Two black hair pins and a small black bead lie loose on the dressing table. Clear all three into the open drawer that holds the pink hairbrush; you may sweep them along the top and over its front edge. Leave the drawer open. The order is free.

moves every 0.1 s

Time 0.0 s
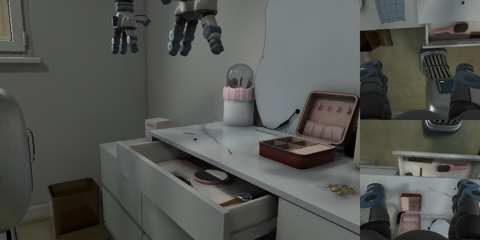C511 R504490413500600500448500585114t500428616i515570617m485570617e446408370 L449487511500600500552500415115t500572616i515429617m485429617e381409482

Li500501500m500501500
R504500492 L506508498501501499500t500495500i500506500m500506500
R512499480 L517520494503502498500t500488500i500512500m500512500
R517499472 L524528491505502497500t500488500i500512500m500512500
R518500470 L525530491505502497500t500489499i500511499m500511499
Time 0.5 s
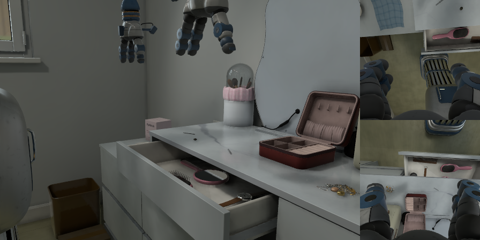C511 R510490404500600500448500585114t500428616i515570617m485570617e447409368 L457496508503600505550503413098t500561616i515441618m485441618e387411481

R516500473 L524530492505502497500t500490499i500511499m500511499
R513500478 L523530492505503496500t500489500i500511500m500511500
R509500485 L523530492505503496500t500488500i500512500m500512500
R503500493 L523530492505502496500t500488500i500512500m500512500
L523531492506502496500t500488500i500512500m500512500
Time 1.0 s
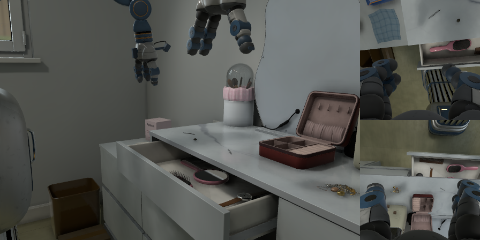C511 R515491396500600500448500585114t500428616i515570617m485570617e449411364 L470513504510599514546508412068t500546616i515456617m485456617e399419479

L522531492506503496500t500488500i500512500m500512500
L522531492505503497500t500488500i500512500m500512500
L521532493505502497500t500488500i500512500m500512500
L521532493505502496500t500487500i500512500m500512500
L521532493505503496500t500487500i500512500m500512500
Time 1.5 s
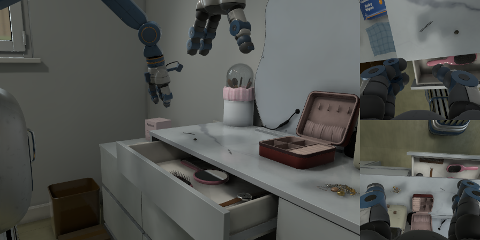C511 R515490396500600500448500585114t500428616i515570617m485570617e449410364 L482531500516596523543514411036t500530616i515471618m485471618e412430473

L520532493505503496500t500487500i500513500m500513500
L520532493505502496500t500487500i500513500m500513500
L518529494505502497500t500497499i500503499m500503499e517526490
L513523495504502498500t500495498i500505498m500505498e513522493
L508514497502501498500t500496499i500505499m500505499e508513494
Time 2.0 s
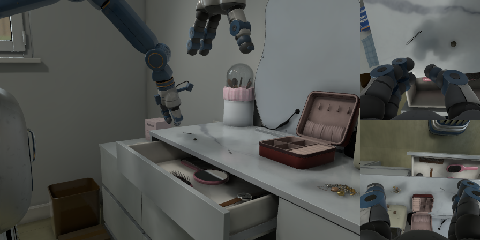C511 R515490396500600500448500585114t500428616i515570617m485570617e449410364 L491546497522593530540519410014t500518616i515482617m485482617e422444467

Lt500496499i500503499m500503499
Lt500495499i500504499m500504499
Lt500500501i500501500m500501500
Lt500499500i500501500m500501500
Lt500500501i500501501m500501501
L503500503t500499500i500501500m500501500
